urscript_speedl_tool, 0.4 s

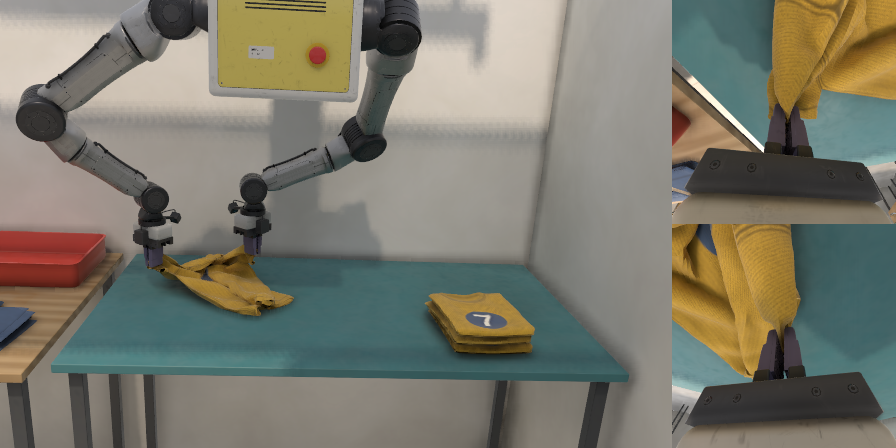R -204 563 1594, 0 100 1, 62 -1 79, 6. L -454 580 1512, 1 100 0, 85 -1 -53, 4. Base. Camera 668, 1 29 96, 100 -5 0

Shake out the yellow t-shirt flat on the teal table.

speedl(in_tool([-0.011, 0.042, -0.029, 0.00, 0.01, -0.22]), a=5) # right
rq_move(255) # right
speedl(in_tool([0.000, 0.000, 0.000, 0.00, 0.00, 0.00]), a=5) # left
rq_move(254) # left
set_base([0.000, 0.000, 0.000])
